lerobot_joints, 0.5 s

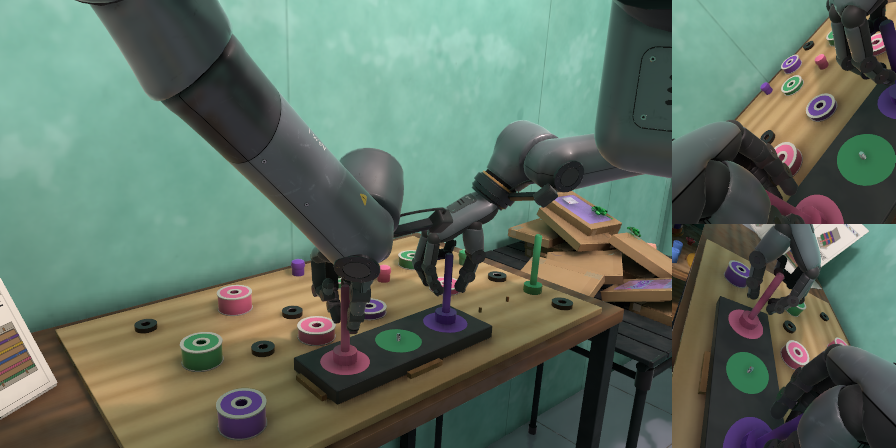R joints 12 56 -55 127 29 -48 16, 412 -88 100, 1 -2 -100, 61 79 -1, 17, tips 17 30 123, 25 64 124, 6 64 125, -13 40 66. L joints 76 61 -127 124 -4 -44 112, 429 96 101, 0 0 -100, -92 40 0, 17, tips 17 -30 124, 25 -64 124, 6 -63 125, -13 -40 66. Torso joints 756. Camera -78 562 447, 72 -63 -31, -66 -75 0
{"right_j1.pos": 11.9, "right_j2.pos": 55.8, "right_j3.pos": -54.9, "right_j4.pos": 127.0, "right_j5.pos": 29.1, "right_j6.pos": -48.0, "right_j7.pos": 15.5, "right_grip.pos": 18, "right_thumb_x.pos": 16.5, "right_thumb_y.pos": 30.0, "right_thumb_z.pos": 123.2, "right_index_x.pos": 25.0, "right_index_y.pos": 63.8, "right_index_z.pos": 124.3, "right_middle_x.pos": 5.6, "right_middle_y.pos": 63.8, "right_middle_z.pos": 124.5, "right_ring_x.pos": -13.1, "right_ring_y.pos": 40.2, "right_ring_z.pos": 66.2, "left_j1.pos": 76.4, "left_j2.pos": 61.2, "left_j3.pos": -126.5, "left_j4.pos": 124.2, "left_j5.pos": -4.1, "left_j6.pos": -44.5, "left_j7.pos": 112.1, "left_grip.pos": 17, "left_thumb_x.pos": 16.8, "left_thumb_y.pos": -30.3, "left_thumb_z.pos": 123.5, "left_index_x.pos": 25.0, "left_index_y.pos": -63.7, "left_index_z.pos": 124.4, "left_middle_x.pos": 5.6, "left_middle_y.pos": -63.4, "left_middle_z.pos": 124.7, "left_ring_x.pos": -13.1, "left_ring_y.pos": -39.9, "left_ring_z.pos": 66.2, "t1.pos": 756.0}

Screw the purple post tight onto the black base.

{"right_j1.pos": 39.7, "right_j2.pos": 58.7, "right_j3.pos": -65.0, "right_j4.pos": 114.6, "right_j5.pos": 91.5, "right_j6.pos": -55.0, "right_j7.pos": -58.6, "right_grip.pos": 9, "right_thumb_x.pos": 16.5, "right_thumb_y.pos": 34.0, "right_thumb_z.pos": 123.2, "right_index_x.pos": 25.0, "right_index_y.pos": 59.8, "right_index_z.pos": 124.3, "right_middle_x.pos": 5.6, "right_middle_y.pos": 58.7, "right_middle_z.pos": 124.5, "right_ring_x.pos": -13.2, "right_ring_y.pos": 40.2, "right_ring_z.pos": 66.3, "left_j1.pos": 72.2, "left_j2.pos": 53.9, "left_j3.pos": -120.2, "left_j4.pos": 126.9, "left_j5.pos": 10.1, "left_j6.pos": -70.5, "left_j7.pos": 128.1, "left_grip.pos": 2, "left_thumb_x.pos": 16.9, "left_thumb_y.pos": -38.9, "left_thumb_z.pos": 123.6, "left_index_x.pos": 24.7, "left_index_y.pos": -54.9, "left_index_z.pos": 124.5, "left_middle_x.pos": 5.6, "left_middle_y.pos": -59.3, "left_middle_z.pos": 124.0, "left_ring_x.pos": -13.2, "left_ring_y.pos": -40.1, "left_ring_z.pos": 65.7, "t1.pos": 755.7}
